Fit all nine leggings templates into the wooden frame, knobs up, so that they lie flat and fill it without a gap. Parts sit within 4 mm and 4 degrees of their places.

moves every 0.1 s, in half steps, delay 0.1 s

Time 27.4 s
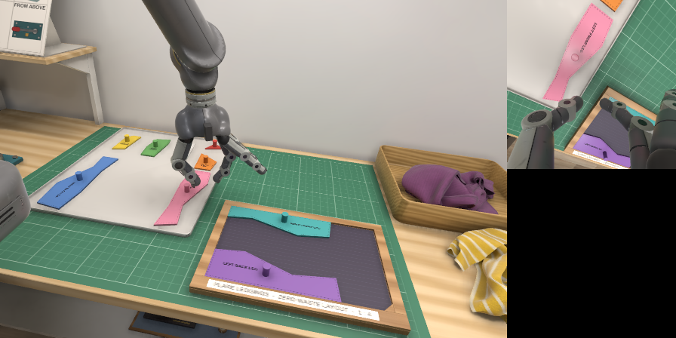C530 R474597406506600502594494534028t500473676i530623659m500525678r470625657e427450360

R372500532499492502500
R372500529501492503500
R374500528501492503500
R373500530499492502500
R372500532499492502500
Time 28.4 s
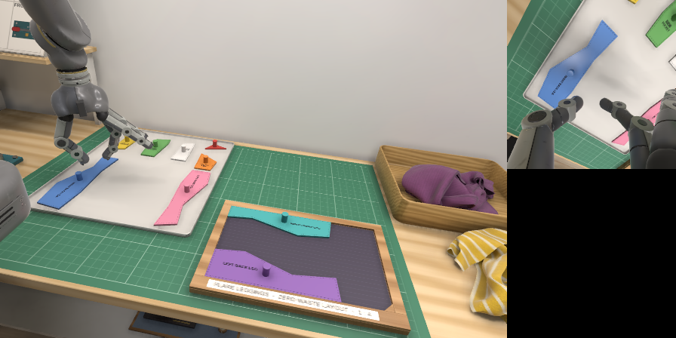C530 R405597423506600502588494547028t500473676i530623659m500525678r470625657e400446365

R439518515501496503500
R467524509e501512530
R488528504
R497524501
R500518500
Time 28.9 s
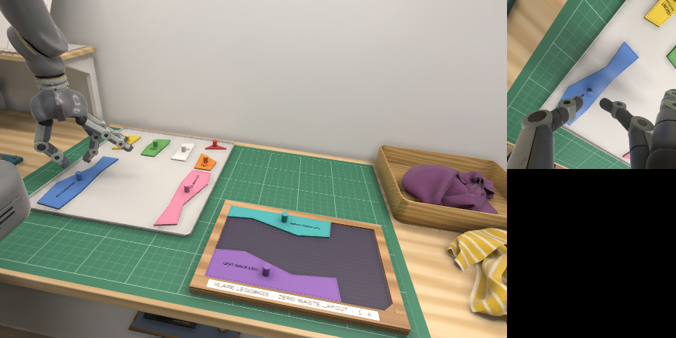C530 R396603425505600502587495549028t500473676i530623659m500525678r470625657e399449373

R500510500
hold
hold
hold
R500508500
R500516500
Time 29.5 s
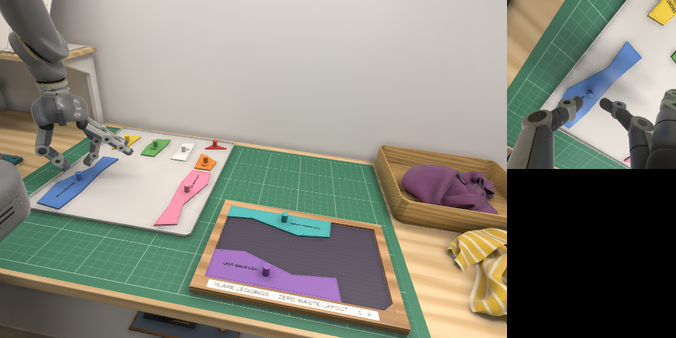C530 R396605425505600502587495549028t500473676i530623659m500525678r470625657e399450375

R500524500
R500528500t500505500i500502498m500496500
R500526500
R500520500t500505500m500496500
R501512498t500505500m500496500
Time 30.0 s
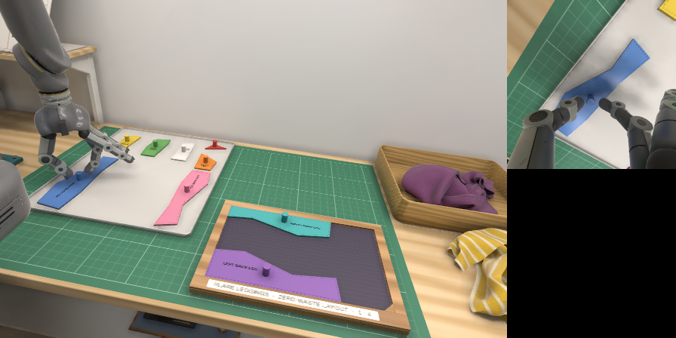C530 R396611425505600502587495549022t500477676i530622659m500522678r470625657e399454381

Rt500505500m500496500
R500502500t500505500m500496500
Rt500505500m500496500
Rt500505500m500495500
Rt500503498i500502498m500495498r500499501
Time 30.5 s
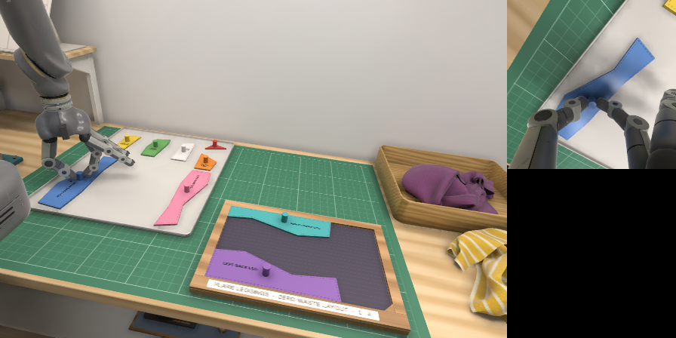C530 R396613425505600502587495549011t500483677i530622659m500517679r470625657e398454382

Rt500508496i500499501m500487494r500495504
Rt500513494i500495504m500479490r500493506
Rt500515494i500492506m500478490r500493506
Ri500491507r500492506
R500498500i500492506r500492506
R500490500i500492505r500492506
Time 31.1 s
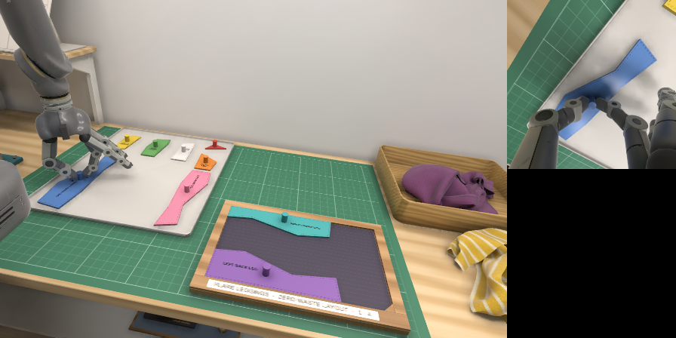C530 R396613425505600502587495549008t500484675i530614666m500516677r470615665e398454382

R503482499500498500500r500492505
R511470498500496500500i500495503r500492505
R523460494500492500500i500493504
R548456489500484500500i500493504r500494504
R574456483500476500500
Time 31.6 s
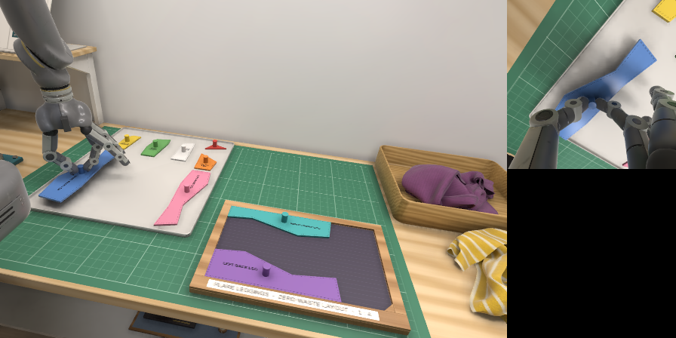C530 R400605424505600503585495553008t500484675i530603673m500516677r470605672e402449372

R595464477500470500500
R608472472499466502500i500497501r500500499
R616482468497462501500
R620492465498460499500i500498501r500501499
R620498463501460498500i500497501r500496502
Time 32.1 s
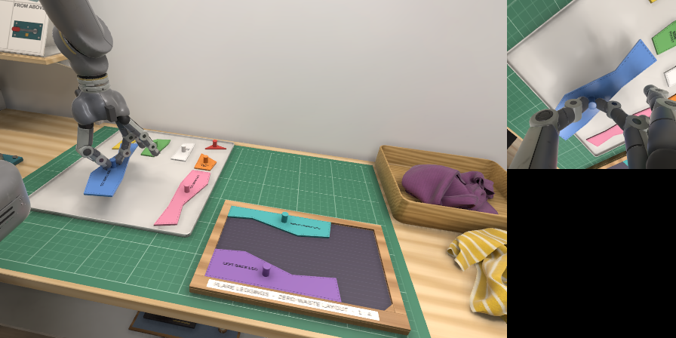C530 R429597416503600504563495577008t500484675i530597675m500516677r470601673e414446360

R618500457500460500500
R619500453498460499500
R622500452499458497500e560512468
R622500448499458497500r500498501
R626498443501458498500
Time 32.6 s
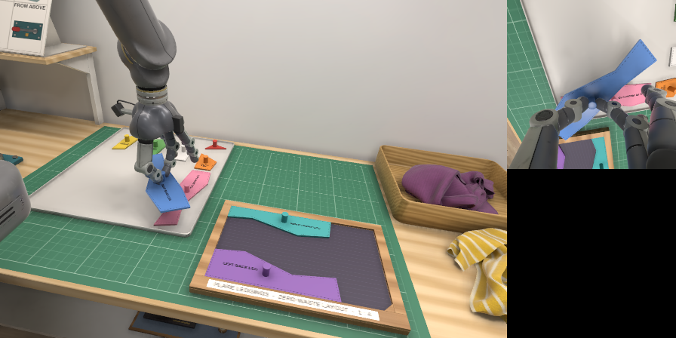C530 R462598404501600505529495596008t500484675i530594676m500516677r470597675e430449351

R622498440500458500500
R618500440498458499500
R615500438499458497500
R615500433499458497500
R614500432498458499500
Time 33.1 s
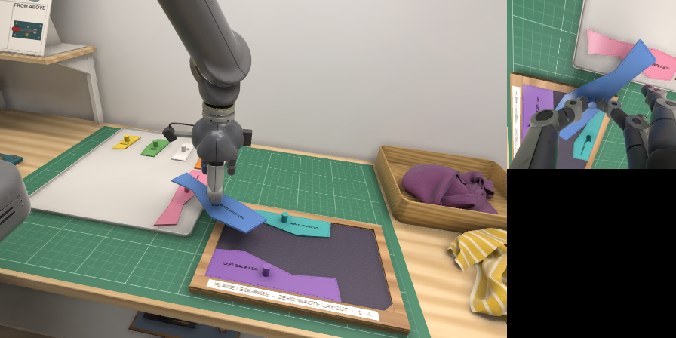C530 R495597386499600506488494599008t500484675i530595676m500516677r470596676e447455339

R611500433498460499500
R599500436501464498500
R579498445501470498500
R556500460498478499500
R532506478498488499500
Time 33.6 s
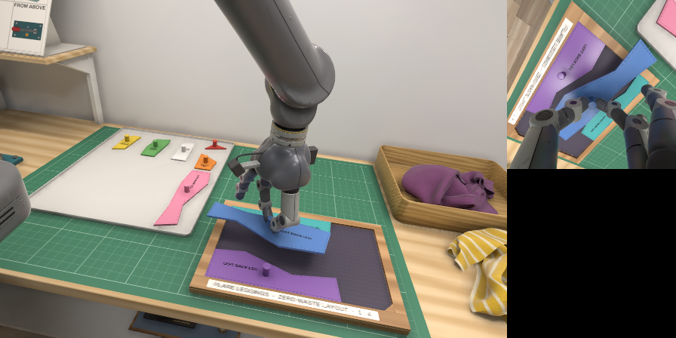C530 R522597368497600505455494589008t500484675i530594676m500516677r470596676e459464329

R514512490
R505516496499498497500
R500518500
R499516502e508508496
R500508500
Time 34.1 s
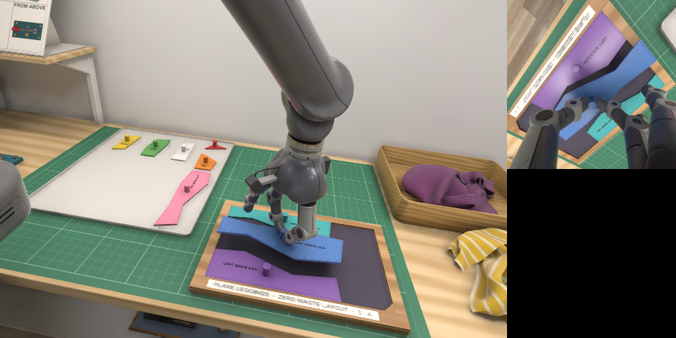C530 R525602366497600504451495587008t500484675i530595676m500516677r470596676e462467328

hold
R499500502
hold
hold
R500500500
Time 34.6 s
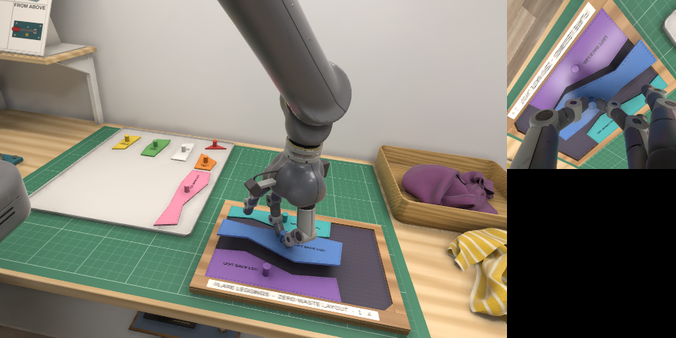C530 R525602366498600504451495587008t500484675i530595676m500516677r470596676e462467328

R501508498
R502516497500498500500
R502524497500496500500
R501526498
R500522500
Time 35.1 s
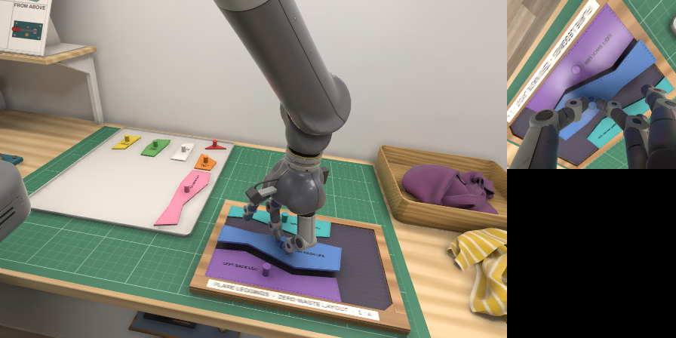C530 R525607366497600504450495586008t500484675i530595676m500516677r470596676e465470328

R498516499
R497510498
R495504497
R495502497
R495502497
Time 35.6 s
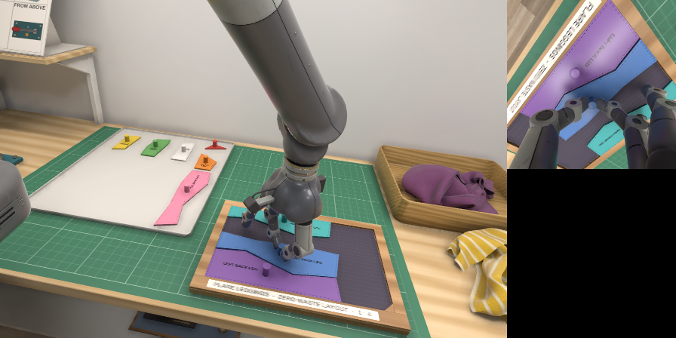C530 R524610365497600504450495586008t500484675i530595676m500516677r470596676e466471328

R497502498
R498502499
hold
R498502499
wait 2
R500502500t500507497m500489496
R500500500t500499500m500499500
Rt500498500m500501500
R500500500t500497500m500502500
Rt500496500m500503500
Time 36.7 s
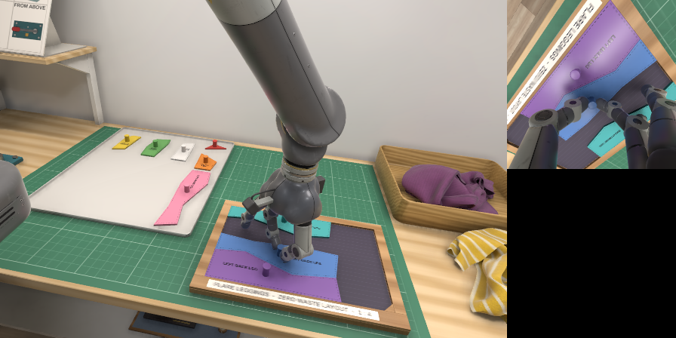C530 R524610365497600504450495586012t500482675i530595676m500518678r470596676e465471328

R500498500t500491500i500509496m500507500r500508496
R500492500t500489500i500519490m500508500r500517490
R500484500t500492500i500523486m500505500r500517490
R500472500t500497500i500519487r500516489
R496464502i500511491r500514490
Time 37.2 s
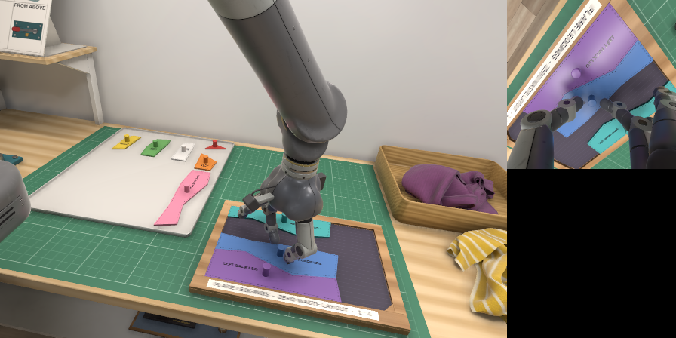C530 R524607365498600504450495586029t500472675i530617664m500525678r470613666e464469328

R489460509500506500500i500507494r500510492
R478458521500514500500i500503497r500507494
R459464540500528500500i500503497
R437474557499540502500i500503497
R421488574499550502500
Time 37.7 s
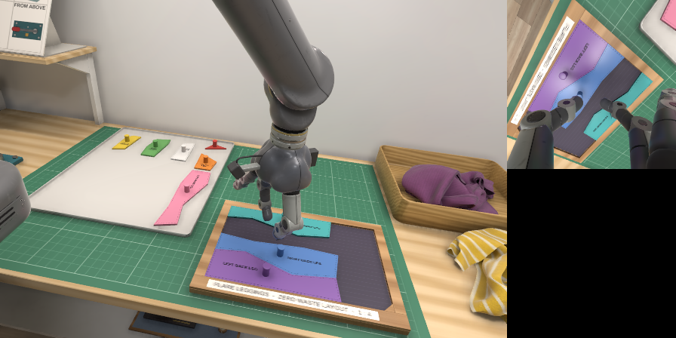C530 R515597374499600505469495595029t500473675i530619662m500525678r470624657e454460333

R408496585500558500500i500503497
R402500591500562500500i500503497
R402500591502564501500i500503497
R405500590502562501500i500504497
R407498587500560500500
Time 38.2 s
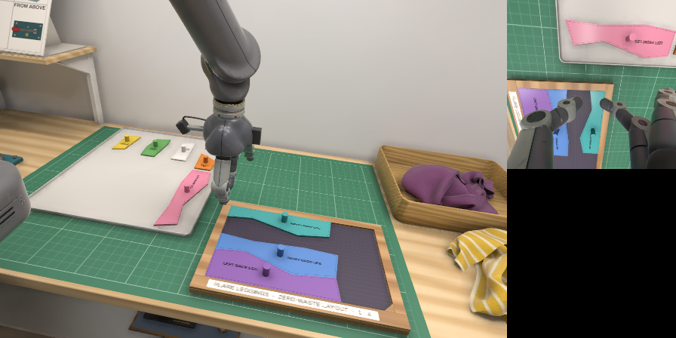C530 R489597399502600505527495596029t500473675i530616664m500525678r470624657e440454350

R410500584500558500500
R417502576500554500500i500505496
R434508562502544501500i500505496
R453516545502532501500i500504496e490506532
R473524525502518501500e505512525
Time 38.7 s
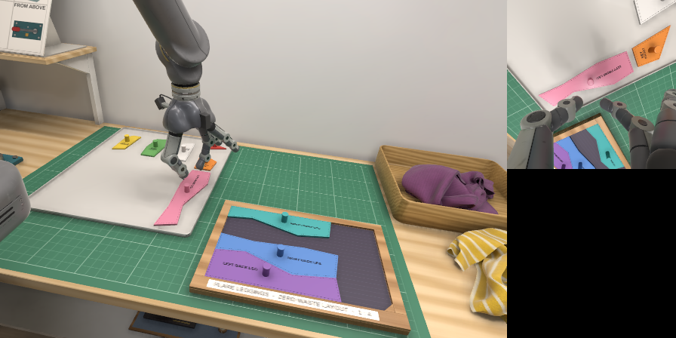C530 R469598418504600504568495574029t500473675i530623659m500525678r470624657e431453364

R488530511500508500500i500503497e511514519
R495526504i500503497e512512515
R497518501e509508508
R500510500e505504503
Re502502501
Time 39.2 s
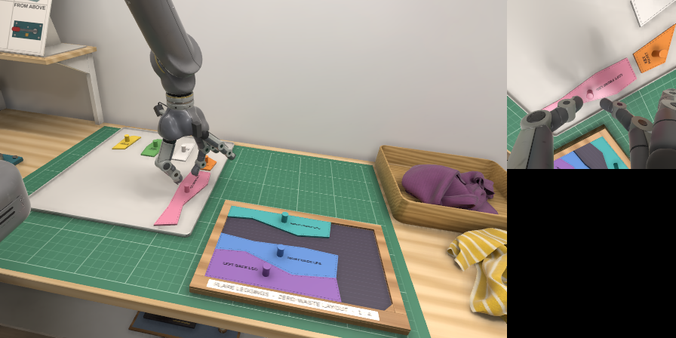C530 R467605419504600503570495571029t500473675i530621661m500525678r470624657e433456368

Ri500503497
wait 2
R500506500i500503497
R500516500
R500526500i500503497
R500530500t500503500i500506495m500497500
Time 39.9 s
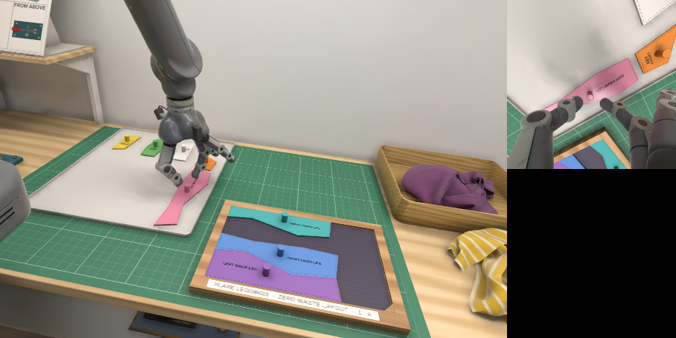C530 R467608419504600503570495571029t500473675i530618663m500525678r470624657e435458370

R500526500t500504500m500496500
R500520500m500496500
R500512500t500504500i500503497m500496500
Rt500504500m500496500
Rt500504500m500496500
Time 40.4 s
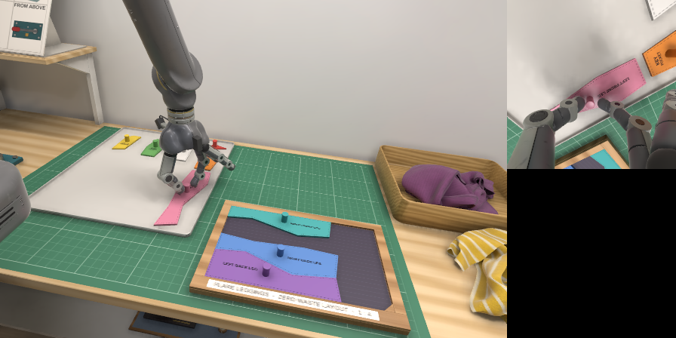C530 R467613420504600503570495571019t500478675i530624658m500520678r470624657e437460372

Rt500504500m500496500
Rt500504500m500496500
Rt500504500m500496500
Rt500501500m500497499
Rt500506497i500495504m500489495r500495504
Rt500512495i500493506m500480491r500493506
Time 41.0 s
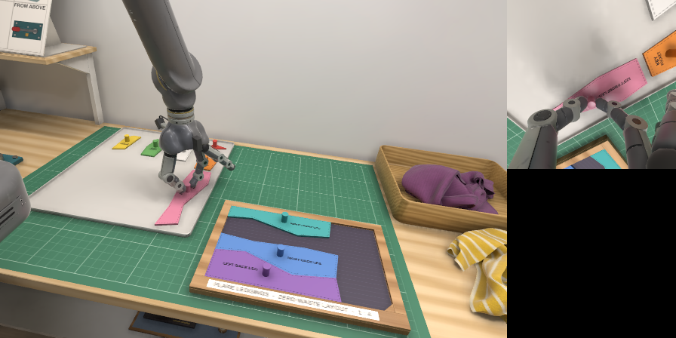C530 R467613419504600503570495571011t500481676i530624658m500516678r470624658e436460372

Rt500514494i500493506m500478490r500492506
Ri500492506r500492506
R500492500t500514494i500492506r500492506
R501482498i500492506r500492505
R506470494500496500500i500492505r500492505
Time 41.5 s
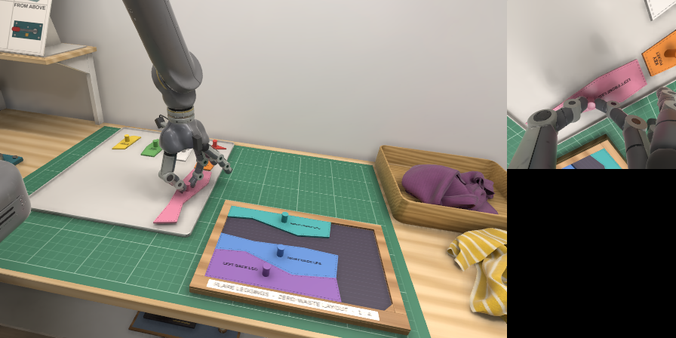C530 R467611419504600503570495571008t500483675i530612667m500514677r470611667e436459371

R514460490500488500500t500513495i500492505r500492505
R527456482502476501500i500492505r500492505
R542456470499466502500i500492505r500492505
R557462459499454502500r500491504
R567470454500444500500
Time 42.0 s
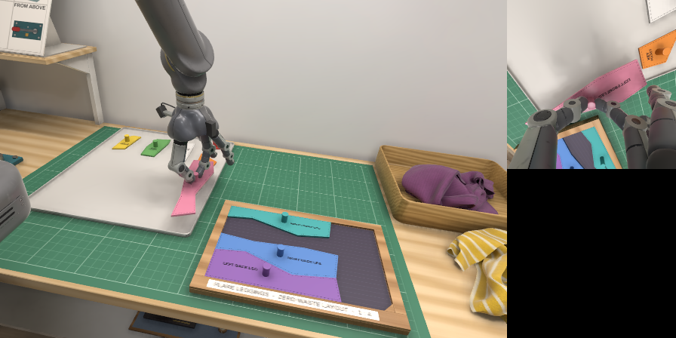C530 R477600413503600504548495588008t500483675i530600674m500514677r470599674e437454359

R574484448500440500500
R575494447500440500500
R576500448500440500500
R575500450500440500500
R574500448500438500500
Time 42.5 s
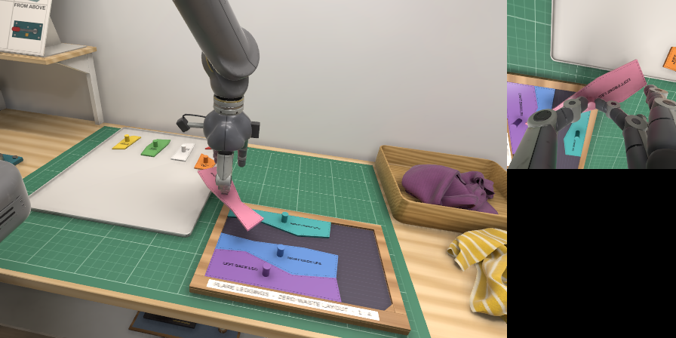C530 R497597398499600506491494599008t500483675i530599675m500514677r470595676e448458346

R574500448498438499500
R574500448498440499500
R570500451500444500500
R560500458500452500500
R548500465500460500500
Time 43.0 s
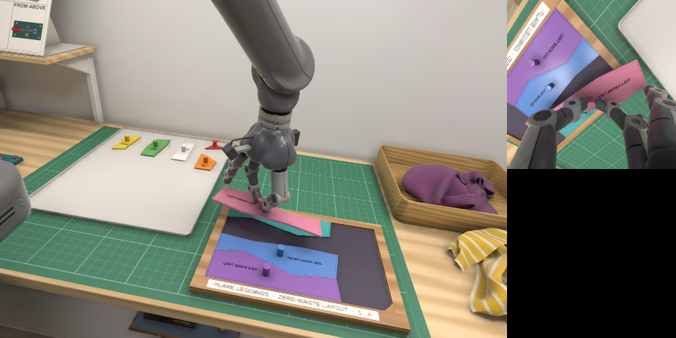C530 R516597384496600504440494580008t500483675i530599675m500514677r470595676e459465335

R531502480498474499500
R517508490499486497500
R506514494
R501518498
R499518502
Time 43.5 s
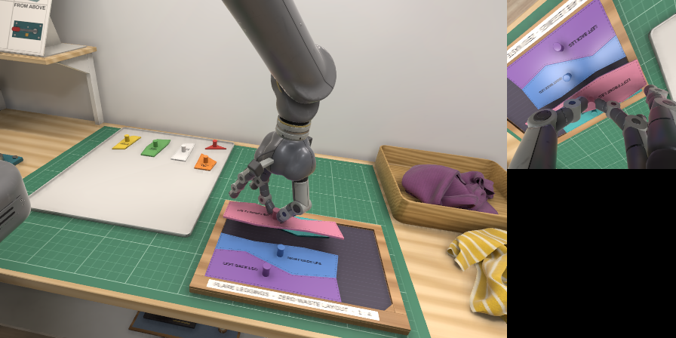C530 R521600381496600504430495571008t500483675i530599675m500514677r470595676e463468333

R499514502500500500500
hold
hold
R500500500
hold
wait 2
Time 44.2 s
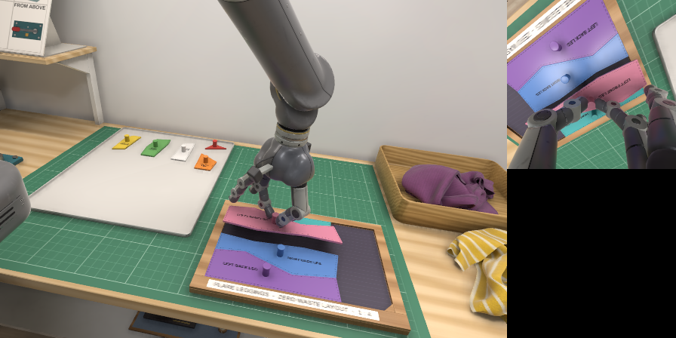C530 R521602381496600504430495571008t500483675i530599675m500514677r470595676e464469333

R500508500502498501500
R501516498503496502500
R502522497
R501524498502498501500e516518491
R500522500
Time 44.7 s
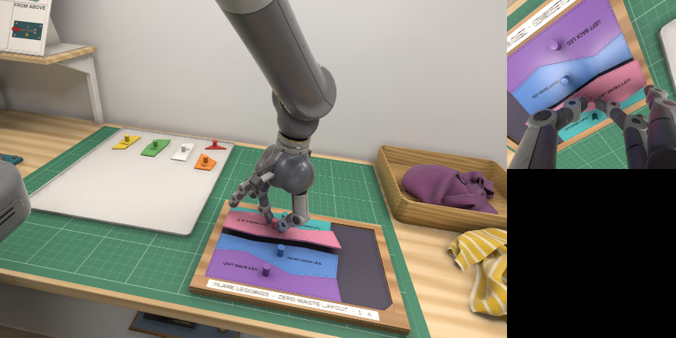C530 R521607381495600505428493569008t500483675i530599675m500514677r470595676e467472331

R501518498
R498512499
R493508500
hold
R497502501
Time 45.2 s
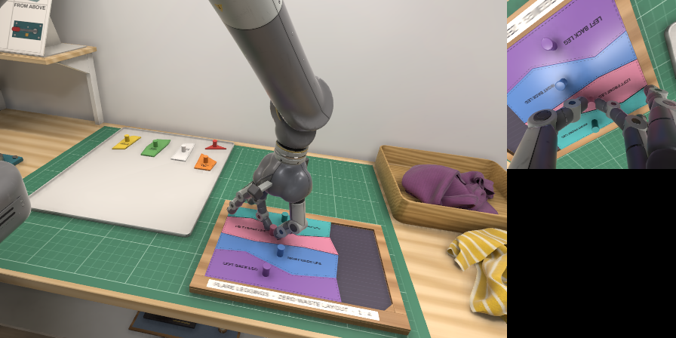C530 R521610380495600505428493569008t500483675i530599675m500514677r470595676e468474331

hold
hold
R500502500
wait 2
Rt500507497m500490496
R500500500t500499500m500499500
Rt500498500m500501500
R500500500t500497500m500502500
R500498500t500496500m500503500
R500496500t500493500i500507496m500507500r500508496
R500492500i500514491m500508500r500516492
R500486500t500495501i500515491r500522487
